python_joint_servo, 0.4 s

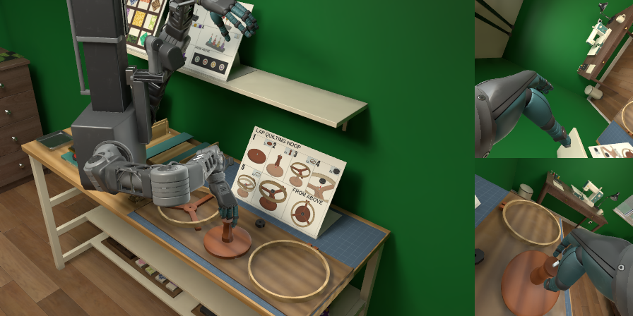R joints 113 40 -115 130 74 -102 142, 424 -185 118, 1 -1 -100, 56 -83 1, 36, tips 12 12 124, 15 82 126, 7 44 65, -11 42 58. L joints 153 -4 -81 42 101 -80 4, 436 -114 733, 56 4 -83, -58 73 -36, 96, tips 15 12 123, 21 -106 124, 4 -106 125, -13 -107 122. Torso joints 272. Base. Camera 520 -1416 1098, -5 86 -51, 100 7 3
right.servo_j([1.977, 0.701, -2.004, 2.267, 1.300, -1.772, 2.471])
right.gripper.move(0.036)
right.move_thumb(0.012, 0.012, 0.124)
right.move_index(0.015, 0.082, 0.126)
right.move_middle(0.007, 0.044, 0.065)
right.move_ring(-0.011, 0.042, 0.058)
left.servo_j([2.663, -0.071, -1.407, 0.736, 1.763, -1.394, 0.069])
left.gripper.move(0.096)
left.move_thumb(0.015, 0.012, 0.123)
left.move_index(0.021, -0.106, 0.124)
left.move_middle(0.004, -0.106, 0.125)
left.move_ring(-0.013, -0.107, 0.122)
torso.move(0.272)
base.move(0.000, 0.000, 0.000)

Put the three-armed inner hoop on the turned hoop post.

right.servo_j([1.983, 0.704, -1.997, 2.267, 1.308, -1.777, 2.467])
right.gripper.move(0.048)
right.move_thumb(0.015, 0.004, 0.124)
right.move_index(0.015, 0.089, 0.126)
right.move_middle(0.007, 0.044, 0.074)
right.move_ring(-0.010, 0.040, 0.065)
